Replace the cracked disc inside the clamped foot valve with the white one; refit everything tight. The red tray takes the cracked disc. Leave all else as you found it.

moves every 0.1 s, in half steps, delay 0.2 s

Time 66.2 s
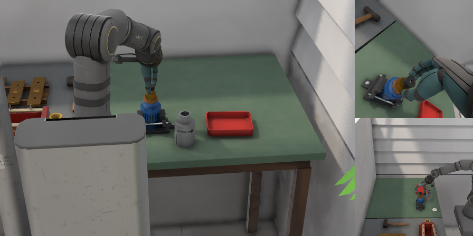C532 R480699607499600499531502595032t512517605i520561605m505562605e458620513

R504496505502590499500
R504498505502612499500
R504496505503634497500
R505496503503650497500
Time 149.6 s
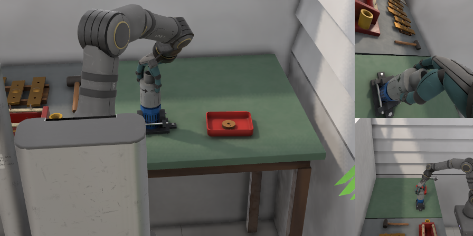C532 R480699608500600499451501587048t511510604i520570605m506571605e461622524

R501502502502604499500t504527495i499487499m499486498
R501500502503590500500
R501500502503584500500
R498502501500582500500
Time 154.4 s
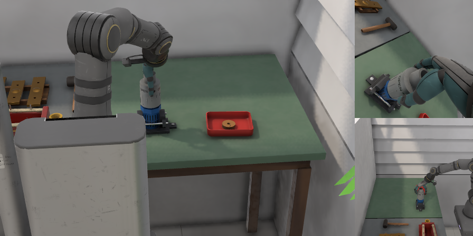C532 R480699608500600498463502593060t513503604i520576605m506576605e460621520

R500498503503346503500
R500500500500344503500
R500500497500344503500
R500500497500344503500
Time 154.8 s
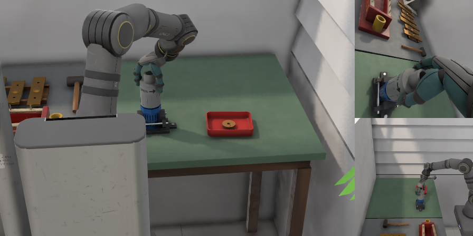C532 R480699608501600500406501534060t513503604i520576605m506576605e466628536

R500500497500354503500
R502500499498370501500
R500498500498402501500
R500498500500440500500
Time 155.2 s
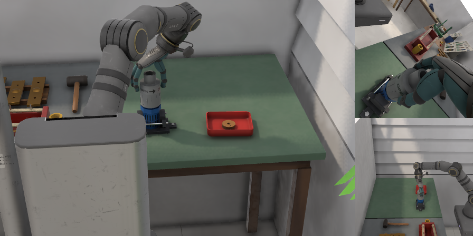C532 R480699608500600500409500458060t513503604i520576605m506576605e471639550

hold
hold
hold
hold
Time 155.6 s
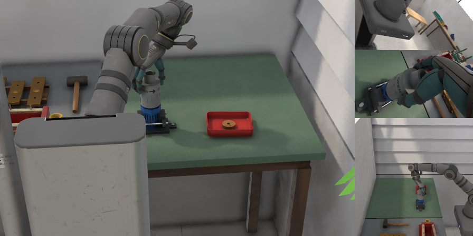C532 R480699608500600500419500442060t513503604i520576605m506576605e471643554

Rt500503500i500497500m500497500
Rt500505500i500495500m500495500
Rt500505500i500495500m500495500
Rt500505500i500495500m500495500
Rt500499500i500495500m500495500
Rt500505500i500498500m500498499
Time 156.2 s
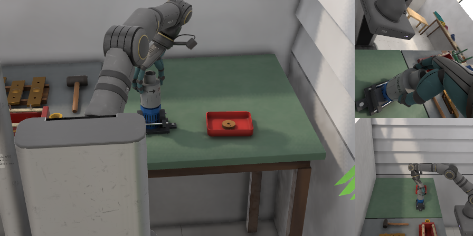C532 R480699608500600500419500442052t513505604i520570605m506570606e471643554

Rt501516499i499494500m500494499
Rt502526496i499489499m499490497
R500500500500504500500t502528495i499488498m499488497
R500500500500530500500t502528495i499486498m500486497
R500498500500564500500m500486497
R500498500500602500500
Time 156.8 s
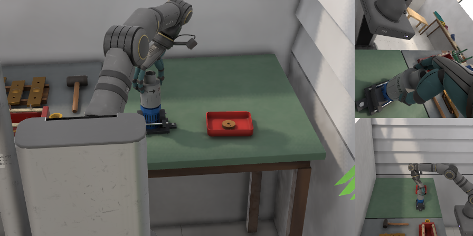C532 R480699608500600500418500443049t512508604i520569605m505570605e471643554

R500498500500630500500e484434430
R500498500500646500500
R500498500501654502500
R500500500501656502500
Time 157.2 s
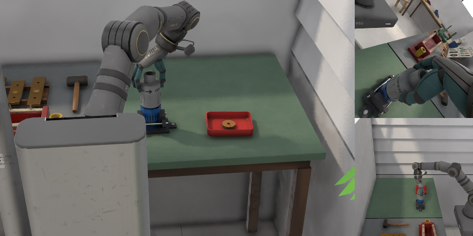C532 R480699608501600500400501503049t512508605i521569605m506569605e469634544

R500500500501658502500
R500500500501656502500
R500500500501652502500
R500500500501634502500
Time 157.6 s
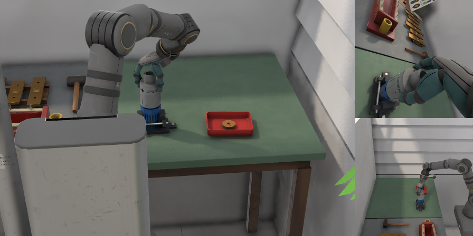C532 R480699608501600500437501578049t512508605i521569605m505569605e463623527

R500500500500612500500
R500500500500594500500
R501500502502584499500
R501500502502580499500t504527495i498486498
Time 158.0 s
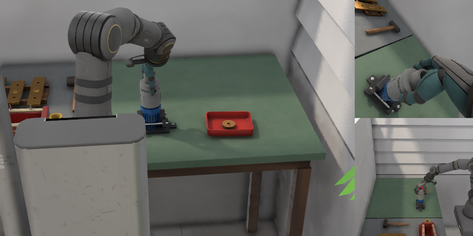C532 R480699608499600499494501600049t512508604i521569605m505570605e459620515

R501500502502578499500
R501500502500580497500
R501500502500588497500
R501500502499606496500
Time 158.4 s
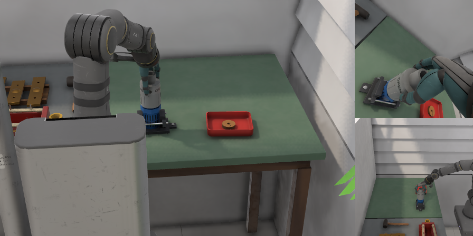C532 R480699608499600500538501593049t512509605i521570605m505570605e458620513

R501498502500624497500
R501498502499640496500
R503498500499650496500
R501498502499654496500
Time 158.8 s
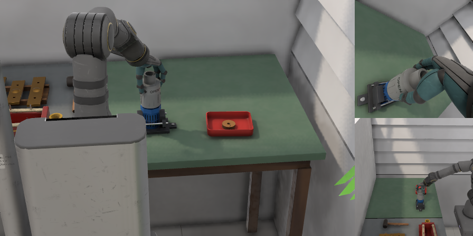C532 R480699608498600500582502557049t513509605i521570605m505570605e455621521

R501500502497656497500
R500500500499656498500
R500500500499654498500
R500500500499638498500
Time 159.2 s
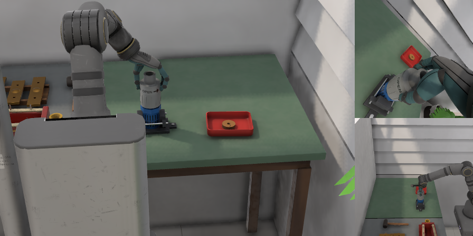C532 R480699608499600501594501467049t513508605i520569605m505570605e451629539

R500500500497616500500
R500500500497574500500
R500500500497540500500
hold
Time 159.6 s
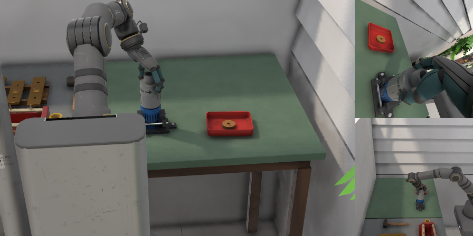C532 R480699608500600501556500417049t513508605i520569605m505570605e452639553

R500498500500504500500
hold
Rt502526495m500487497
R500500500500498500500t501513499i499493500m500494499
